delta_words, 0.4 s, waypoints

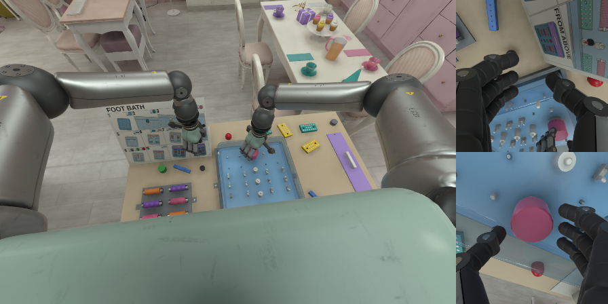R 119 686 372, -1 100 0, -76 -1 -65, 63, tips 0 -41 145, 23 39 146, 0 40 146, -23 39 146. L -134 630 365, 0 100 0, 35 0 94, 32, tips 0 26 145, 23 -24 147, 0 -24 146, -23 -24 147. Base. Camera 783, 0 89 47, 100 0 0

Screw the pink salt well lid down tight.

R left 1 up 3 ccw 53 close 1t500500500i500500500m500500500r500500500 L right 0t500500500i500501500m500500500r500501500 B500500500
